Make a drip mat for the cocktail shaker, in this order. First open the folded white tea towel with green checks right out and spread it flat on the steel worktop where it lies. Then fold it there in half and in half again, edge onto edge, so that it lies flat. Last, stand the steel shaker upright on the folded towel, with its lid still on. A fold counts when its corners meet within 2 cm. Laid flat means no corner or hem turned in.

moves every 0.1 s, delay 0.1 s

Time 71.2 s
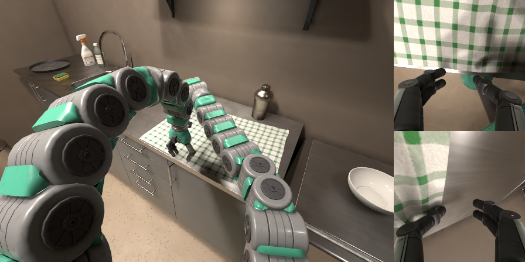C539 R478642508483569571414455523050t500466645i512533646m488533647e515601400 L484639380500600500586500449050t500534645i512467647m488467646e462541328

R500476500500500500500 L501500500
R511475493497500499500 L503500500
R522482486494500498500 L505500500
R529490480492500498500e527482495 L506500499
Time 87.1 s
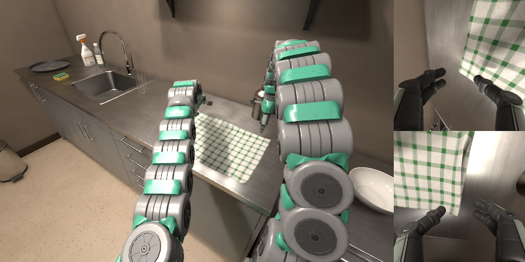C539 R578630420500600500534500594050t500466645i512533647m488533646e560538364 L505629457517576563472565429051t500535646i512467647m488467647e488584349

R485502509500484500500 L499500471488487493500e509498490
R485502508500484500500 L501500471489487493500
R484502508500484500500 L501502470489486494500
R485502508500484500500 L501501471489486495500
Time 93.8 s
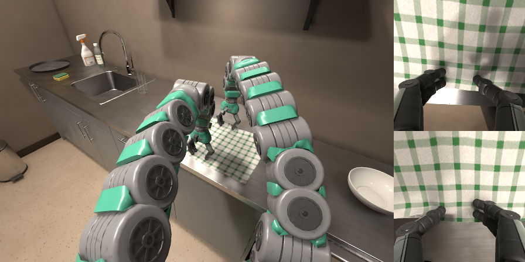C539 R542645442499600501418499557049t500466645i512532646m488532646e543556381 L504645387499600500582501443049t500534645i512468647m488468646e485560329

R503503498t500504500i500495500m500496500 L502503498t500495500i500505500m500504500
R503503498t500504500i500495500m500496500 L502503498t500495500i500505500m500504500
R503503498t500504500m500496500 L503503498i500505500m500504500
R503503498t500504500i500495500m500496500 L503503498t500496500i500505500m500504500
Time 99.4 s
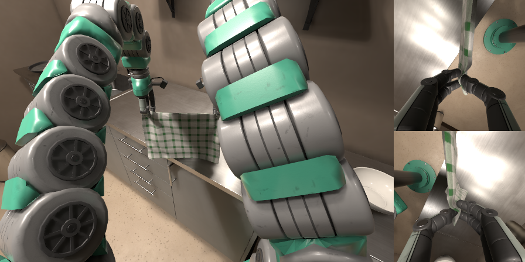C539 R518591382499600507512493599000t500490644i512503646m488503646e513514314 L454591390501600507488507401000t500510645i512495647m488496646e452529322

R481502466499518502500t500537473 L490502504500518502500
R481504464498518502500 L494505503499518502500
R482505464497519502500 L496506503499518501500
R482505466498518501500 L496507503499518501500
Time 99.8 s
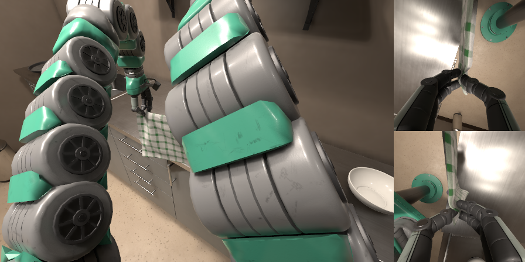C539 R511592368498600506536495593000t500490644i512503646m488503646e506515303 L451592391500600506465506407000t500510644i512495647m488497646e451529324

R484511470498515501500e477514475 L497512503499516501500
R487520475497512501500e480517482 L498519503499513501500
R492530484497508500500 L498530502499508501500
R497541492497504499500 L499541502499504500500
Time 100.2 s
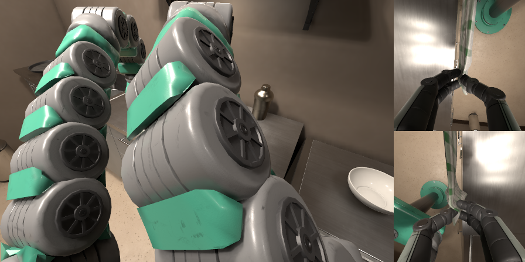C539 R504599356498600505555497584000t500490644i512503646m488503646e496521291 L450599392500600505445504417000t500510644i512495647m488497646e449531326

R500548498497502499500 L499548501498502500500
R502550502498500499500 L500550503498500500500
R506546507498499499500 L504546509499499500500
R511541515 L509541515499500500500
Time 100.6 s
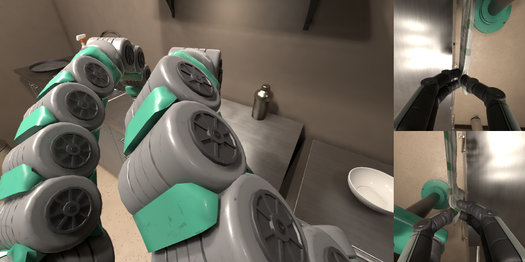C539 R504622357500600501557499582000t500490644i512503646m488503646e493531297 L451622394500600501443501418000t500510644i512495647m488497646e446541332

R518534524499500499500e506513538 L516534524
R524527533e512510544 L522527533e529531531
R527522538500499500500e518507548 L525522539503499500500e531532531
R529517540 L527518540505499499500
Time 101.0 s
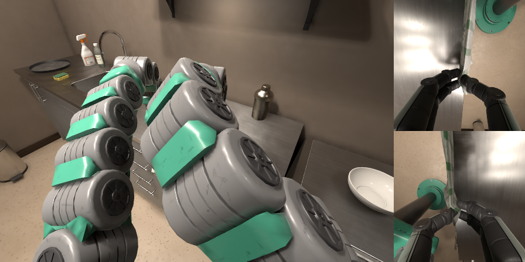C539 R512633367500600499558500582000t500490644i512503646m488503646e496535311 L458633405500600500443500418000t500510644i512495647m488497646e454551341

R530514541 L528512541509500498500
R531509542 L528508542513500497500
R531506544 L528506542515500497500
R532505544 L529504542516500496500
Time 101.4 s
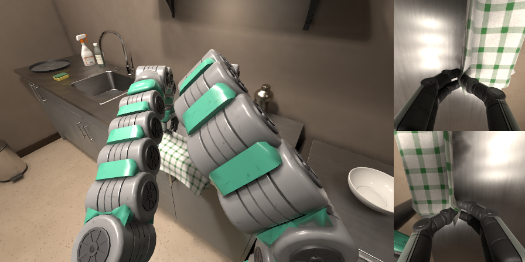C539 R526638388500600499557501582000t500490644i512503646m488503646e509538336 L472639425504599516443516419000t500510644i512495647m488497646e467565351

R532505544 L528504542517499496500e514517504
R532506543 L528504543517499496500
R532504544 L528504543517500496500m500530480
R532505543 L528505542517500496500
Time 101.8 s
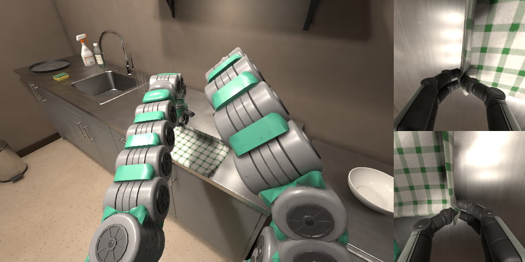C539 R537640404500600499557501582000t500490644i512503646m488503646e520540349 L484640441509593536444534424000t500510644i512495647m488497646e473572353

R530505540 L526505540516499496500
R528504537 L523504536515499496500
R522503529 L517502528512500497500
R515503518 L510502519508500498500e506516504
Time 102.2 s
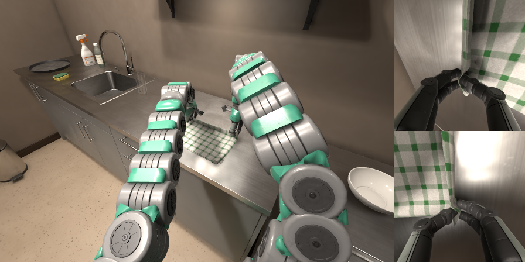C539 R549642421500600499557501582000t500490644i512503646m488503646e536546363 L495642458513583554446552433000t500510644i512495647m488497646e479582357

R508501509 L504501510
R505501502
hold
hold
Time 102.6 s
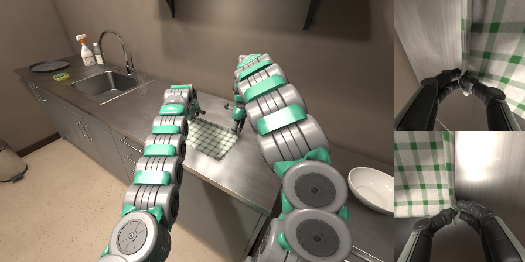C539 R551642424500600500557500582000t500490644i512503646m488503646e541548367 L498642461514581558447555436000t500510644i512495647m488497646e480587358

R504501501t500536473m500470480 L499500502t500463473i500533478
R505502503t500525484i500483489m500482489 L500500504t500475484i500520487m500517489
R506502504t500499497i500509498m500509498 L501500505t500501497i500494497m500491499
R506502503t500478501i500528500m500527500 L501500505t500522501i500474499m500473501
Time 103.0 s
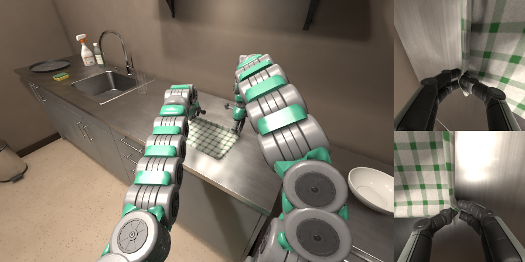C539 R551642425500600500557500582000t500490644i512503646m488504646e541548367 L498642462514581557447555436000t500509644i512494647m488496646e481588359

R505502503t500473502i500531501m500531501 L502499504t500527502i500472500m500470501
R503501504i500526501 L503500503t500524503i500475501m500475501
Rt500490501i500511501m500511501 L502500502t500512501i500489500m500489500
R501500502t500498500i500502500m500503500 L501501501t500510501i500497500m500497500
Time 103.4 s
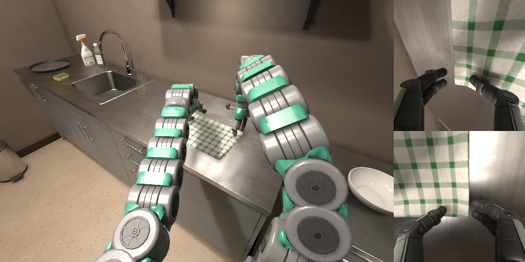C539 R553643426500600500557500582050t500466645i512533646m488533647e543549369 L499641464514580558447556436043t500528644i512467647m488467647e481591360

Lt500511501
Rt500501500i500499500m500499500 L500502500t500511501i500501500m500501500
R500499500 Lt500512502
Lt500512502
R500499500t500497500i500503500m500503500 Lt500513502
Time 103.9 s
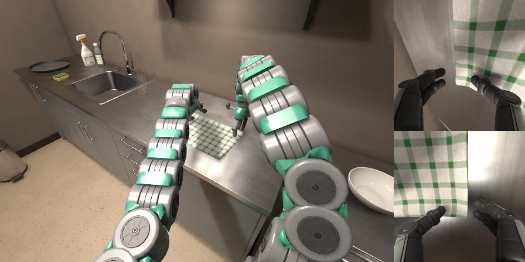C539 R553643427500600500557500582051t500466645i512533646m488533647e544549369 L499641464514580558447556436046t500530644i512467647m488467647e481591361

R500495501t500491500i500509500m500509500 L500498500501499499500t500513502
R501489501t500486500i500514500m500514500 L500491500503499498500t500514502
R502480502t500483500i500517500m500517500 L500481501505500498500
R502473503501499500500t500482500i500518500m500518500 L501474501506500498500
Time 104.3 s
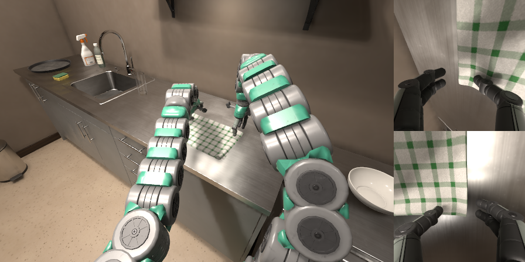C539 R553640427500600500557500582065t500458646i512540647m488540647e544548368 L499639464514579560448557437054t500538646i512467647m488467647e481589360

R504475503502496499500t500482500i500519500m500519500 L497475499t500495500
R506480503503492499500t500485500i500518500m500518500 L492478497502499499500t500491499
R508487503504488499500t500488500 L487488494500498499500e493487493
R509494503505485498500m500506499 L485495491497498500500e493491495
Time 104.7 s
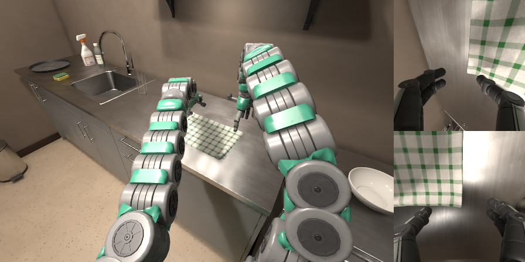C539 R555630428501600503551497586109t500437646i512563647m488563647e546543366 L497629464516575564449562440055t500539646i512467647m488467647e479580356

R509497503506483497500 L483498489495498500500t500498500e492491497
R509498504507483496500 L481498489495498500500e490491497
R509497504507483496500e494497489 L481498490495498500500
R509496504507483496500 L482498490495498501500
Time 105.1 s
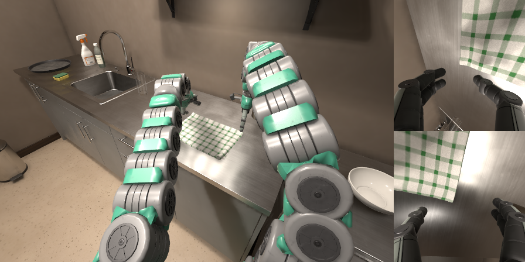C539 R559628430503599512529487595122t500430646i512569647m488569647e544540362 L490627459514578561452559435051t500535646i512467647m488467647e476576354

R510497504506483495500 L482498490495498501500
R509498503506483494500 L482499490495498500500
R510497504507483494500 L481499490495498500500
R509497503506484494500 L482499489495498501500
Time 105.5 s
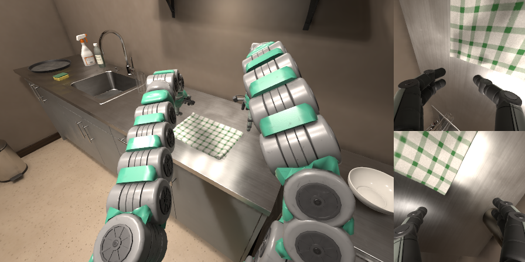C539 R563626432505597523502477597122t500430646i512569647m488569646e543538358 L482627455512582555453554430051t500534646i512467647m488467647e471572353

R509497503506484493500 L482498489495498501500
R509497503506484493500 L482497490495498500500e493498500
R510497504506484492500 L481497491495497500500
R509497504505484492500 L483499490495498501500
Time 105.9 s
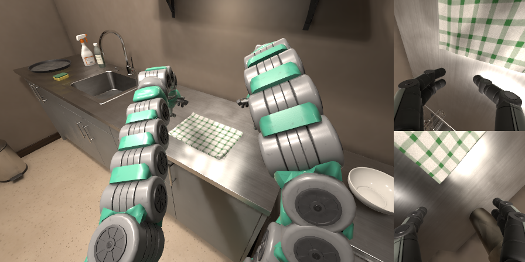C539 R568625434507594533475469592122t500430646i512569647m488569646e543536355 L474626450510586550455549425050t500534646i512467647m488467647e467570352

R509497504505484491500 L482499490495498501500
R509498503505485491500 L482499489495498501500
R509498503506485491500 L482499489495498501500
R509497504506485490500 L482498490495497501500
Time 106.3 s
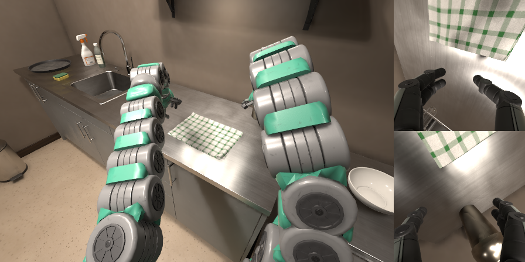C539 R572623436510590543450467580122t500430646i512569647m488569646e545534352 L465626445508590544457543420050t500534646i512467647m488467647e463568352

R509497504505485490500 L482498490496497501500
R510498503505486490500 L482499490496498501500e493501501
R509498503505486489500 L482499490495498501500
R509496504505486488500 L481499490495497501500
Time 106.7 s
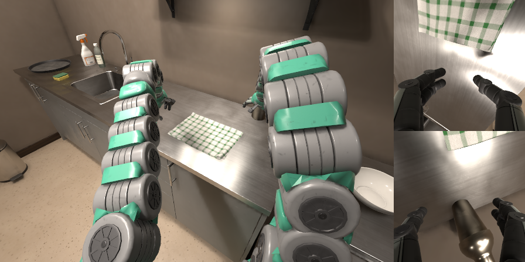C539 R576622437511585552428471563122t500430646i512569647m488569646e549533349 L458625440505592538460537416050t500534646i512467647m488467647e460567351

R509497503505486488500 L481498490495497501500
R510497504505487488500 L482498489495498501500
R509498504505487488500 L482499490495498501500
R510497504505487488500 L482499490495497500500e488493501
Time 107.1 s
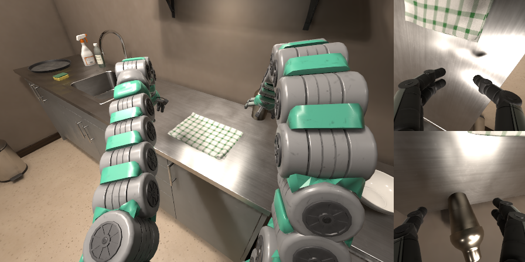C539 R580621439514578561412481544122t500430646i512569647m488569646e555532346 L449624436502595531463530412050t500534646i512467647m488467647e457566352

R509497503504488488500 L484499490496498501500e485487499
R507497503504489489500 L484498491496498501500e488490499
R506499502503492491500 L488499494497498501500
R505499501502496494500 L493501496498499500500
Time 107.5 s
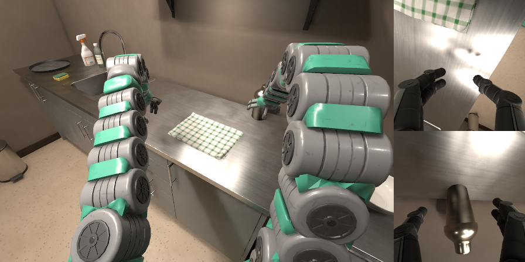C539 R584619441515572568404495526122t500430646i512569647m488569646e561533344 L442624431500597526466524409050t500534646i512467647m488467647e451562352

L497500498
hold
hold
R500500501 L500500500
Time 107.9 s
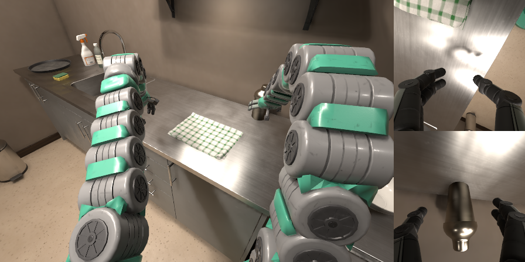C539 R585619442516570570403500522122t500430646i512569647m488569646e561533344 L440624430500597524466523409050t500534646i512467647m488467647e450562352

hold
R500500500
R501501503
R503502510
